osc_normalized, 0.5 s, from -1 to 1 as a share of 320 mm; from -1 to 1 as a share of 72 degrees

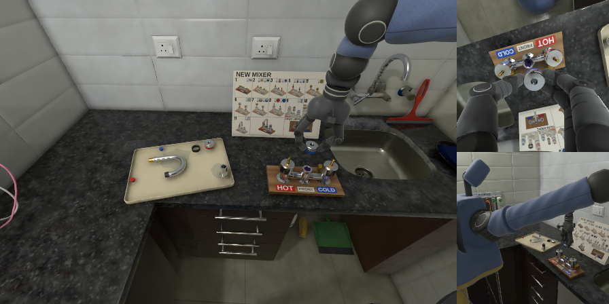R 587 -340 184, 1 2 -100, 46 89 2, 31, tips 0 -27 176, 15 27 178, -15 27 178. Base. Head -6 44. Camera 137 -16 618, 71 -7 -70, -10 -99 0

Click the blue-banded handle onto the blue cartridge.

[-0.070, -0.235, -0.003, 0.001, -0.007, 0.094, 0.78, 0.000, 0.000, 0.000, 0.000, 0.000, 0.000, 0.000, 0.000, 0.000, 0.000, 0.000, 0.000, 0.000, 0.000]
